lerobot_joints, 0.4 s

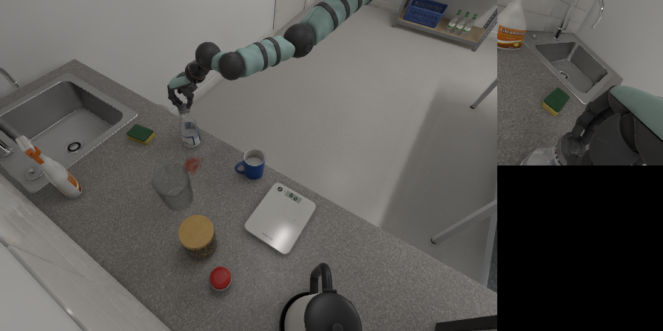R joints 21 58 41 65 -57 -13, 605 -397 1114, 2 -1 -100, 25 -97 2, 19, tips 13 29 123, 22 63 123, 5 62 123, -12 41 60, -27 39 54. Torso joints 427. Base. Camera 1064 196 1758, -48 -32 -82, -57 82 1
{"j1.pos": 20.9, "j2.pos": 58.5, "j3.pos": 41.0, "j4.pos": 64.8, "j5.pos": -56.9, "j6.pos": -12.5, "grip.pos": 20, "thumb_x.pos": 12.7, "thumb_y.pos": 28.7, "thumb_z.pos": 123.4, "index_x.pos": 21.9, "index_y.pos": 63.1, "index_z.pos": 123.4, "middle_x.pos": 5.0, "middle_y.pos": 62.3, "middle_z.pos": 123.2, "ring_x.pos": -11.6, "ring_y.pos": 41.4, "ring_z.pos": 59.5, "little_x.pos": -27.4, "little_y.pos": 38.6, "little_z.pos": 54.2, "t1.pos": 427.4, "forward.pos": 0.0, "left.pos": 0.0, "turn_left.pos": 0.0}

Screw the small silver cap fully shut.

{"j1.pos": 20.2, "j2.pos": 62.9, "j3.pos": 30.8, "j4.pos": 65.4, "j5.pos": -54.2, "j6.pos": -5.2, "grip.pos": 17, "thumb_x.pos": 15.2, "thumb_y.pos": 31.8, "thumb_z.pos": 122.5, "index_x.pos": 21.9, "index_y.pos": 65.8, "index_z.pos": 124.3, "middle_x.pos": 5.0, "middle_y.pos": 64.7, "middle_z.pos": 124.3, "ring_x.pos": -11.5, "ring_y.pos": 41.1, "ring_z.pos": 61.9, "little_x.pos": -27.4, "little_y.pos": 38.0, "little_z.pos": 55.8, "t1.pos": 426.4, "forward.pos": -0.1, "left.pos": 0.1, "turn_left.pos": 0.0}
